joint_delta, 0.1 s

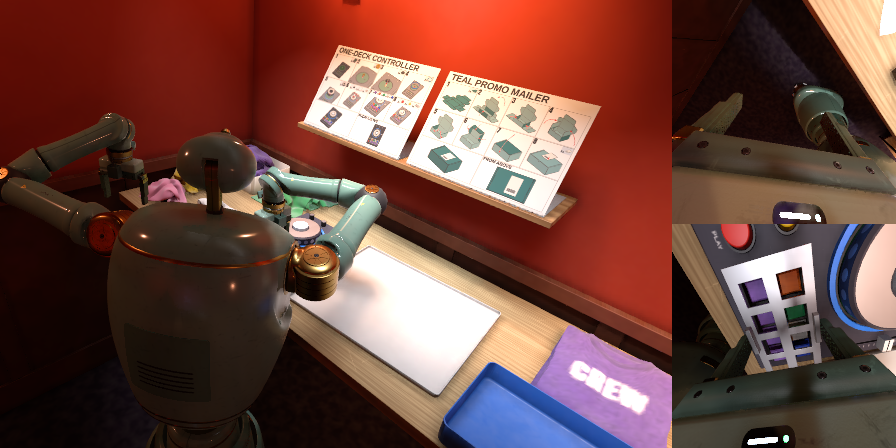R joints 114 21 -93 111 -114 106 -1, 430 -41 92, 0 -1 -100, 84 -55 0, 93. L joints 171 83 -130 122 165 -141 94, 367 400 199, 0 1 -100, 0 -100 -1, 110. Torso joints 227. Base. Camera -673 -365 826, 87 10 -49, 18 -98 11

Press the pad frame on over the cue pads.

R491498496500493491507490 L500501500500500500500500
